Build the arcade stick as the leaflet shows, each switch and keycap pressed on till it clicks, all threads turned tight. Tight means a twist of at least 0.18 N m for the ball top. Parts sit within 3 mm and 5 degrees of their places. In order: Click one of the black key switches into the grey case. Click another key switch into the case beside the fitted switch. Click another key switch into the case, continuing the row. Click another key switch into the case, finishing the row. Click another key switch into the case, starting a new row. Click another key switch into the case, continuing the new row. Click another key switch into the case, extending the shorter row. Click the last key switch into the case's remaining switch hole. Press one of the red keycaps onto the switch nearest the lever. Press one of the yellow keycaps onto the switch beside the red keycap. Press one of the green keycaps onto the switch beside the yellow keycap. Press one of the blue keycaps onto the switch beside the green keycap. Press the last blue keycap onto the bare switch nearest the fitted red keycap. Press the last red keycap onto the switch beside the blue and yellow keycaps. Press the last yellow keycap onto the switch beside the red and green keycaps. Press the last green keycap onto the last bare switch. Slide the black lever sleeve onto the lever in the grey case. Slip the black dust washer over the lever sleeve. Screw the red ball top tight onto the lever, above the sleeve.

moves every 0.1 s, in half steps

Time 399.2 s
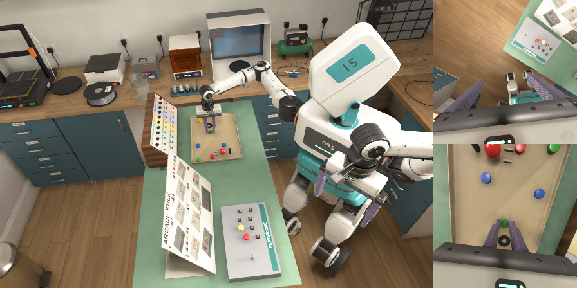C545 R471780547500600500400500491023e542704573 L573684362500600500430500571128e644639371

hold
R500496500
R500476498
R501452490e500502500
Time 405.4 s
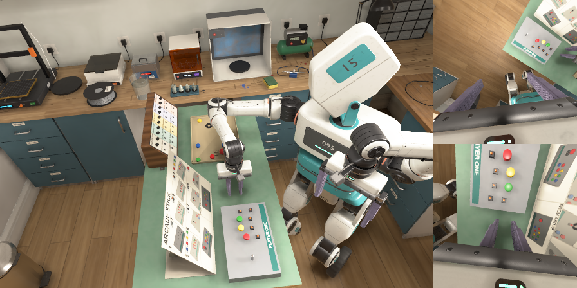C545 R500759433500600499400500491035e486704504 L573685362500600500430500571128e644640371

R487502608
R489502608
R488502606
R488500604
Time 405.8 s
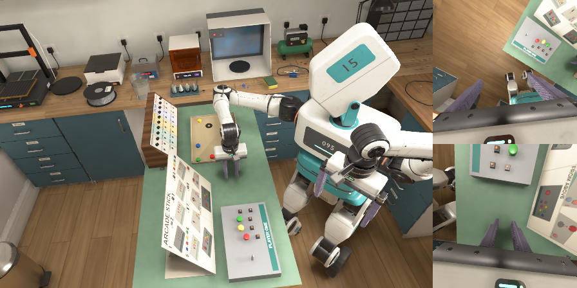C545 R497760456500600499400500491035e491705528 L573684362500600500430500571128e644640371

R486500604
R486500606
R486502606
R486502604
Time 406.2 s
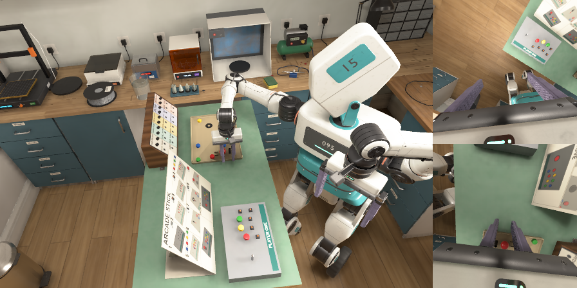C545 R494760480500600499400500491035e505704551 L573684362500600500430500571128e644640371

R488500604
R488500604e585502568
R486502604e586508558
R486506604e587506550
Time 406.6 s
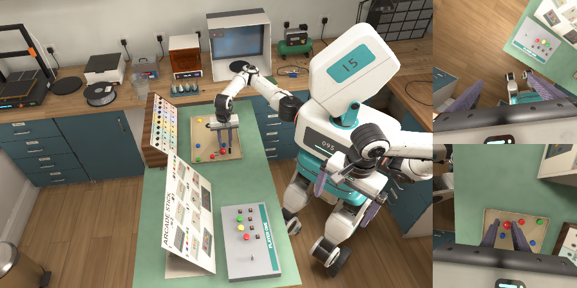C545 R491760503500600499400500491035e525704567 L573684362500600500430500571128e644640371

R488518600e582500538
R489534592e573502531
R489546571
R494548539502500502500
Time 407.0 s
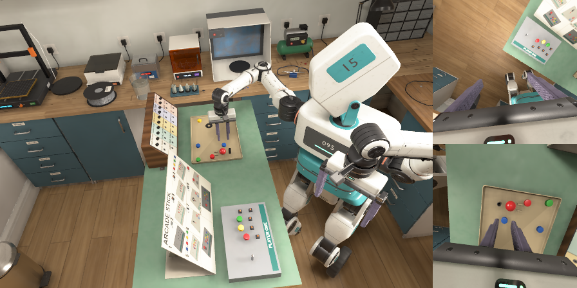C545 R489768520501600499400501491035e541705573 L573684362500600500430500571128e644640371

R498536516
R500516504
hold
hold
hold
